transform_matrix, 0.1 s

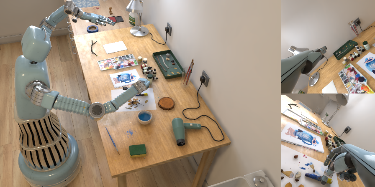R 732 -88 803, 0 0 -100, 52 86 0, 36, tips 16 63 127, 25 116 127, 6 116 128, -9 63 71, -20 61 62. L 537 325 1062, 0 0 -100, -100 1 0, 54, tips 57 -140 60, 29 -204 87, 5 -218 92, -20 -206 88, -44 -175 77. Camera 285 -1322 2117, 24 66 -72, 95 -31 3
right matrix: -0.857 0.515 -0.004 0.732 0.515 0.857 -0.001 -0.088 0.003 -0.003 -1.000 0.803; gripper: 0.036; thumb: 0.016 0.063 0.127; index: 0.025 0.116 0.127; middle: 0.006 0.116 0.128; ring: -0.009 0.063 0.071; little: -0.020 0.061 0.062
left matrix: -0.011 -1.000 -0.001 0.537 -1.000 0.011 -0.002 0.325 0.002 0.001 -1.000 1.062; gripper: 0.054; thumb: 0.057 -0.140 0.060; index: 0.029 -0.204 0.087; middle: 0.005 -0.218 0.092; ring: -0.020 -0.206 0.088; little: -0.044 -0.175 0.077

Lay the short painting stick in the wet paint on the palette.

right matrix: -0.856 0.516 -0.004 0.733 0.516 0.856 -0.001 -0.089 0.003 -0.003 -1.000 0.784; thumb: 0.016 0.062 0.127
left thumb: 0.057 -0.140 0.061; index: 0.029 -0.204 0.086; middle: 0.005 -0.217 0.092
